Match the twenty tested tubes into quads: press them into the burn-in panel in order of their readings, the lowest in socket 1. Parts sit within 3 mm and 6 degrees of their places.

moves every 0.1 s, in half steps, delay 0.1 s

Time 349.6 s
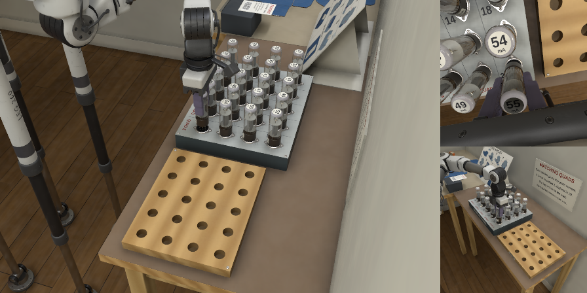C544 R486689480500600500471500404029e475636570

R500514500
hold
hold
R500500500
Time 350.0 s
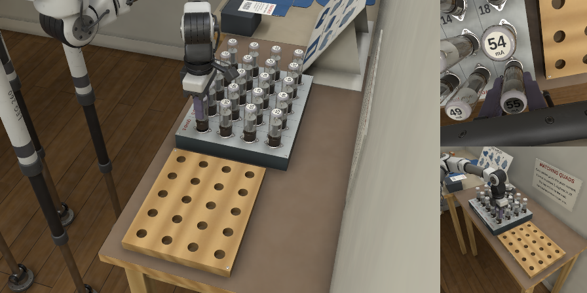C544 R486691480500600500471500404029e475638570

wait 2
R500510500
R500520500
R500522500
R502524500
R502526500
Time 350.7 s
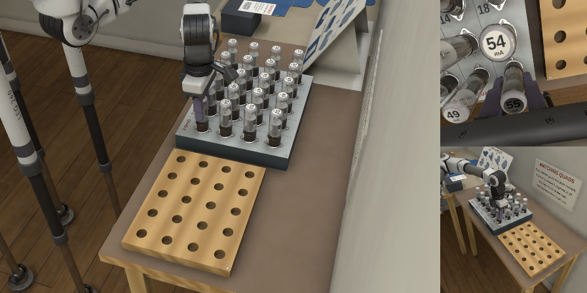C544 R486693480500600500471500404030e475638570

R502524500
R502512500
R500500500
R500496500
hold
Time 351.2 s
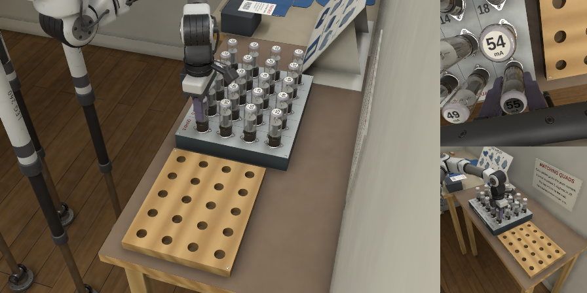C544 R486693480500600500471500404029e475638570

hold
R502500500500500500513
R502502500
hold
R500502500
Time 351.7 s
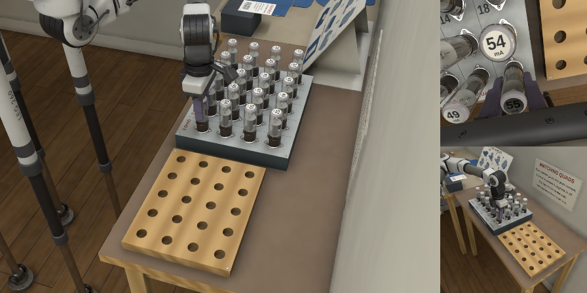C544 R486693480501600500471500404035e475638570

hold
hold
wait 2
R500482500
R500458500
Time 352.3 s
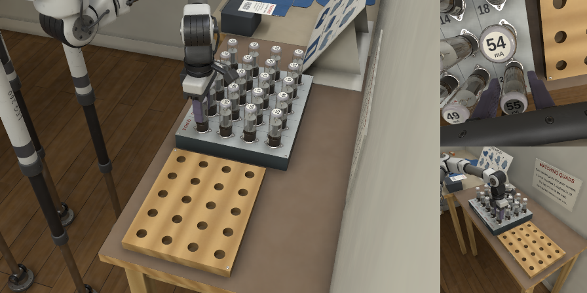C544 R486693480500600500471500404042e475638570

R500428498
R498410500500500500540
R487400504500500502540
R470402509500500502540
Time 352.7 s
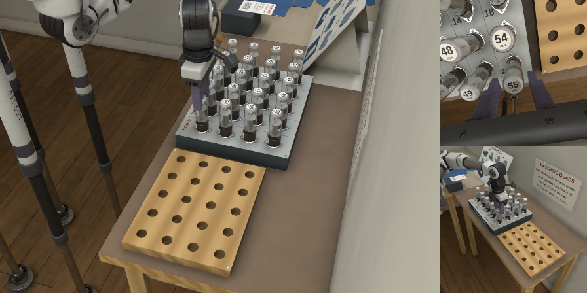C544 R486680480501600500471500404042e475632569

R447416515500500500540e467428515
R431436523500500500540e456432521
R433460523500500502540e460456521
R446480517500500502539
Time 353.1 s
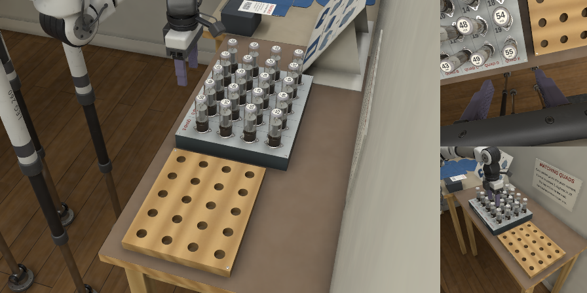C544 R477663483501600500471500404071e469619572

R470492511
R485496505
hold
hold
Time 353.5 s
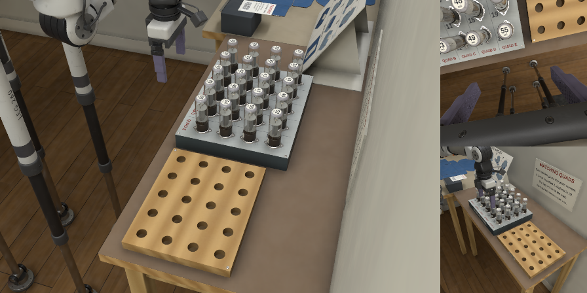C544 R470660486501600500471500404110e466617574

hold
hold
hold
hold
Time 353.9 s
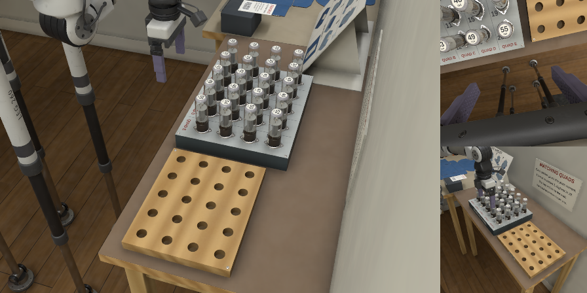C544 R469660486500600500471500404110e466617574

hold
hold
hold
hold
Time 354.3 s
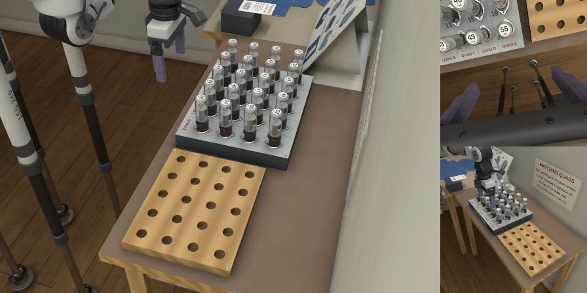C544 R469660486500600500471500404110e466617574

done
